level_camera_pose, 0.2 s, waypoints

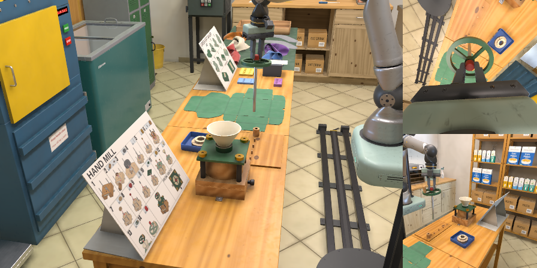R 202 469 1570, -4 100 8, -93 -1 -37, 21. Base. Camera 851, -1 46 89, 100 2 0
R551617643496600508407499463021 B500500500

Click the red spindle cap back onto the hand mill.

R547610634496600508408499461011
